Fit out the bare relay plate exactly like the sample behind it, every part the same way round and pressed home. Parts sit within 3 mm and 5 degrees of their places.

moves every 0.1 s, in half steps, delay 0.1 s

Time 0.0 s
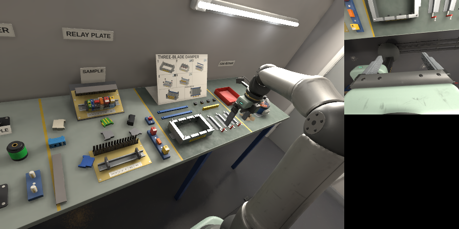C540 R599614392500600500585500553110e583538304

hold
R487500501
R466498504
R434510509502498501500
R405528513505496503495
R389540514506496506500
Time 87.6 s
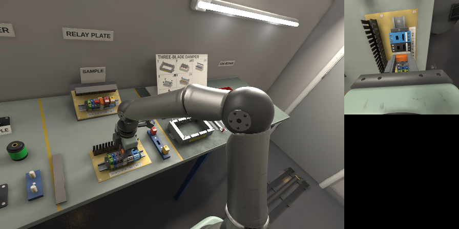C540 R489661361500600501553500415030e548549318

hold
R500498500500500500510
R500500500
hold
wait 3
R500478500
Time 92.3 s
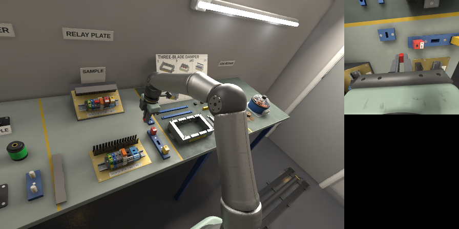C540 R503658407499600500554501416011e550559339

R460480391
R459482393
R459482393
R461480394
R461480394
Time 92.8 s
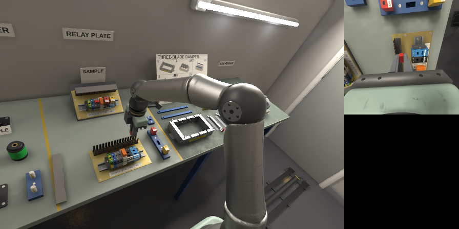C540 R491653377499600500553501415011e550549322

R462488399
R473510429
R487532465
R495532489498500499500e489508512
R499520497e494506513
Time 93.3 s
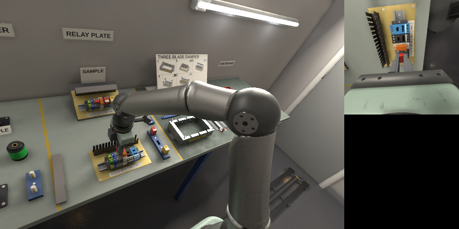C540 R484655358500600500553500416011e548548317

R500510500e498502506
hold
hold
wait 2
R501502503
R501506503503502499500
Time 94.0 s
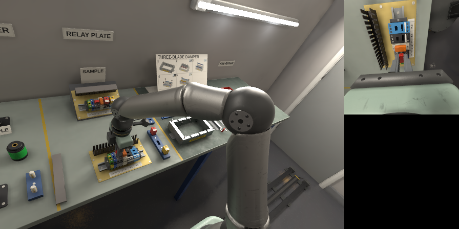C540 R484657358500600500553500415011e548548318

R500510500
R501512498500500500500
R500516500
R500518500
hold
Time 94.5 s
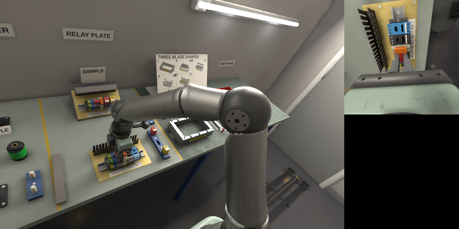C540 R484660358500600501553500415011e546549318

R500508500
hold
hold
R500504500500500500510
R500500500
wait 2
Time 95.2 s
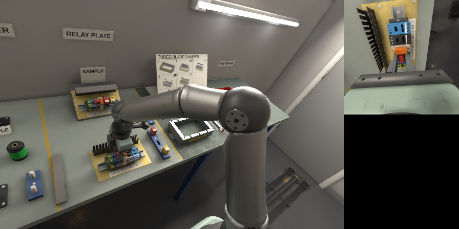C540 R484660358500600500553500415021e547549318

hold
hold
R500478500
R503458507500500500503
R526462540
R552478576500500500507
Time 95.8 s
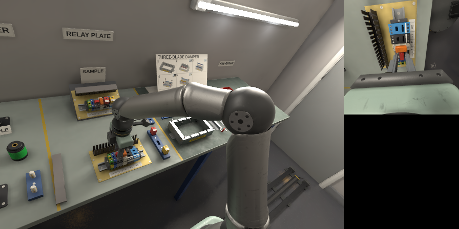C540 R485654360500600501553501415024e550548317

R566492595
R570498600500500500507
R570502600
R570504600500500500507
R570506600
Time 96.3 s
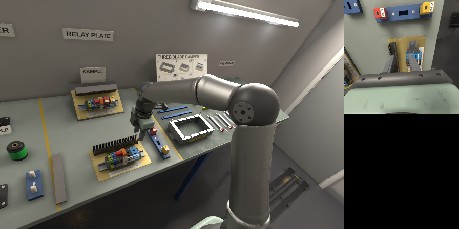C540 R504653386500600500553500415044e555550327

R568510596
R551522571
R528532541e507520536
R512528518
R504518505
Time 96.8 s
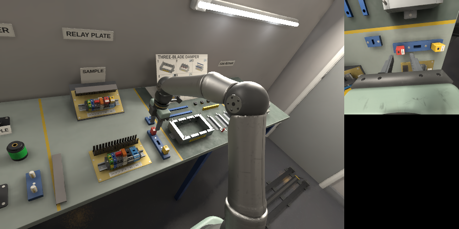C540 R517659405500600500553500415044e558555338

R498510499
hold
R500500500
hold
hold
R500516500
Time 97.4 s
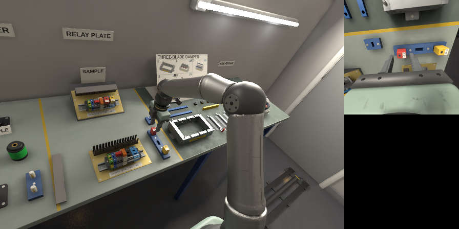C540 R517660406500600500553500415044e557556338

R500534500
R500538500498500499500
R500530500
R499518502
R500510500500500500473
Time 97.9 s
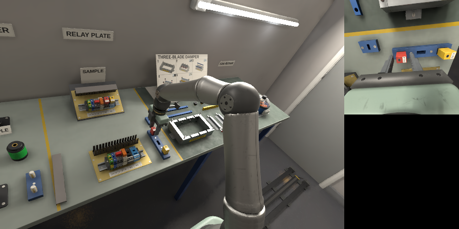C540 R518668406500600500553500415044e556559342

hold
hold
hold
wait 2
R500480500
R496460495
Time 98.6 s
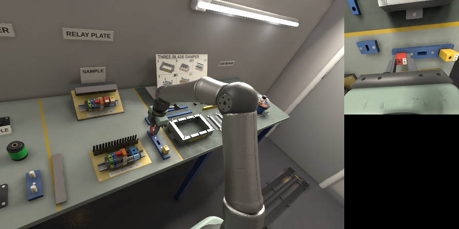C540 R518668406500600499553499415027e556558341

R482450469
R465450440
R455460419
R449474408
R447482404500500500500
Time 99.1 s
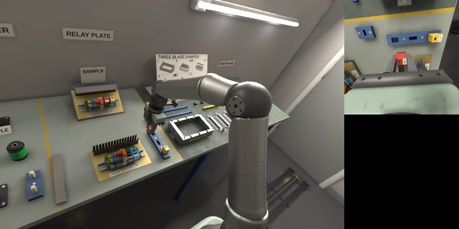C540 R509656391500600500553500415027e555550328

R447482404
R446482405
R449488410
R466512439
R485534473
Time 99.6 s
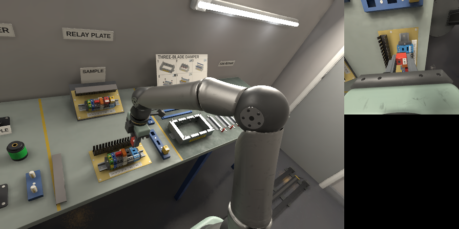C540 R495652366500600500553500415027e553546317

R496534492
R498518496
R500508500
hold
hold
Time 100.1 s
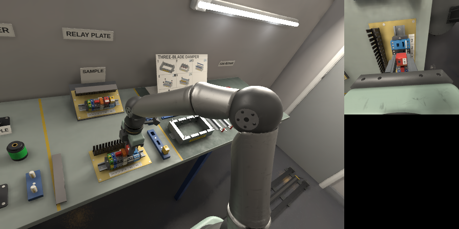C540 R494658364500600500553500415027e551547318

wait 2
R500502500
R501504503
R501508503
R500510500
R500516500
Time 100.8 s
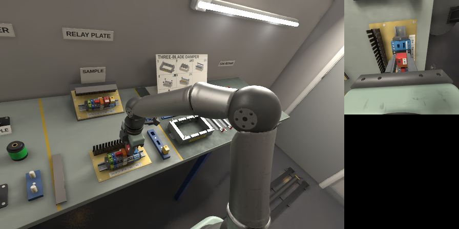C540 R494659364500600500553500415027e551548319

R500522500
hold
R500518500
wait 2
R500522500
R500528500
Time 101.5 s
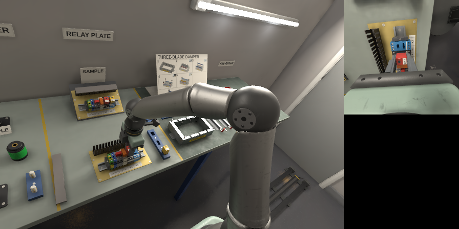C540 R494660364500600500553500415027e550548319

R500528500
R500526500
R500528500
Re497508515
hold
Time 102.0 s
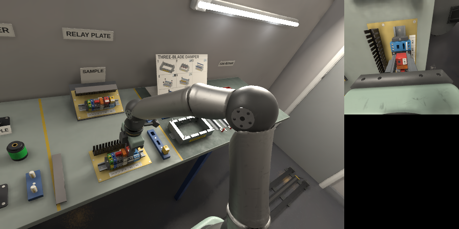C540 R494661364500600500553500415027e550548320

hold
R500512500
R500500500
R500498500
R500496500
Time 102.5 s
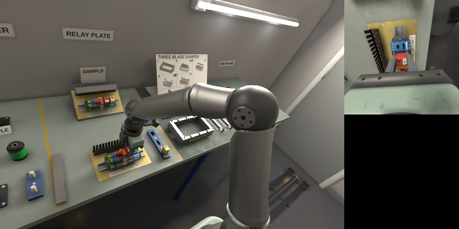C540 R494661364500600500553500415027e551548320

hold
hold
R500498500500500500510
R500500500
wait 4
R500480500
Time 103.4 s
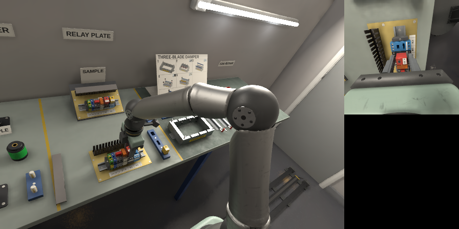C540 R494661364500600500553500415037e551548320

R508460503
R545462516
R581474533500500500504
R603486540
R610498540500500500503
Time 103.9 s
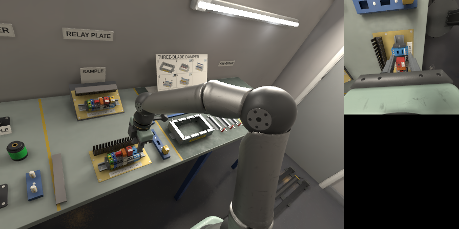C540 R506653369500600500553500415041e561544315

R614504543
R609508542
R578520531
R544532517
R519530508
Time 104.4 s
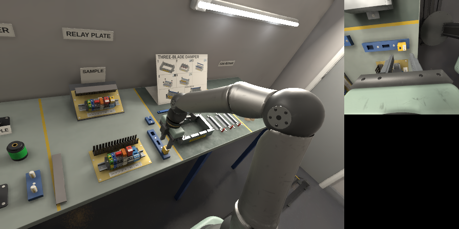C540 R533656379499600500553500415044e567543317

R506520502
R500510500
hold
hold
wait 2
R497516501
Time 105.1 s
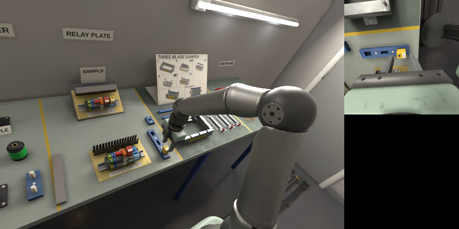C540 R534660379500600500553500415044e567543318

R497534501
R500536500
R501530498
R500520500
R499510502500500500474
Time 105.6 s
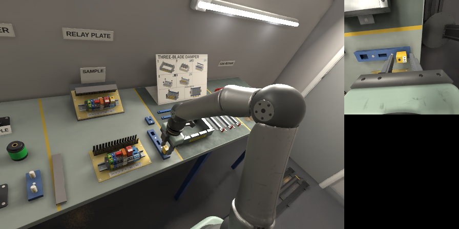C540 R534668379500600500553500415044e564546323

hold
R500500500
hold
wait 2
R500480500
R495460497
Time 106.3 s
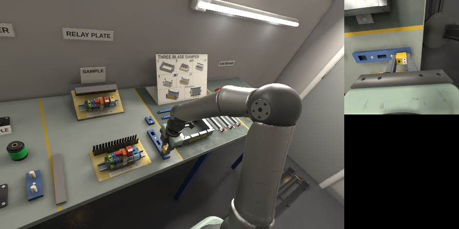C540 R534668379500600500553500415027e565545322

R467448488
R434446477
R410456469
R399468463
R393476462
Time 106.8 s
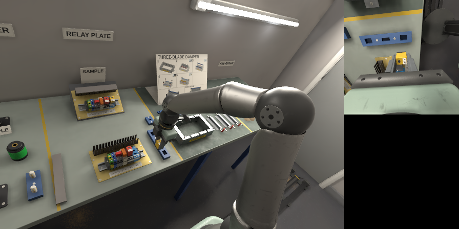C540 R518655374500600500553500415027e562543316

R399482463
R434508477
R468532490
R489532498
R498520499
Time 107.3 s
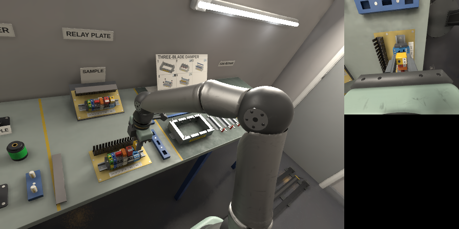C540 R499656368500600500553500415027e554546318

R502508501
hold
hold
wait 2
R500504500
R502506501
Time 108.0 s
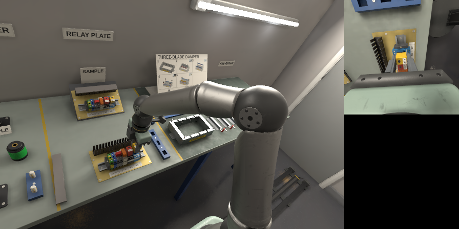C540 R499658368500600500553500415027e554547318

R502508501e502504511
R500512500
R500516500
R500520500
R500520500
